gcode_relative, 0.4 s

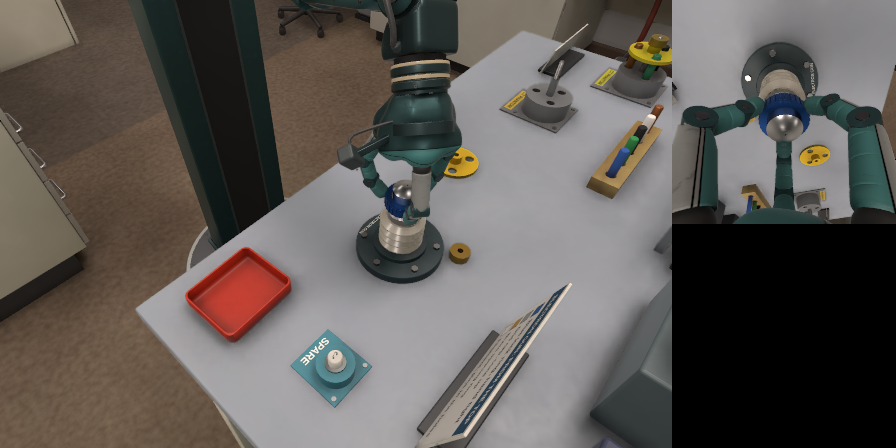R 557 -40 109, -6 4 -100, -84 54 8, 48, tips 0 -32 152, 28 16 152, -29 16 152. Base. Camera 831 -360 516, -53 40 -74, 62 79 -2

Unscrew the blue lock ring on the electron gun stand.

G91 G1 X-0.1 Y-0.6 Z0.7 A0.0 B0.1 C-41.1 S33.2
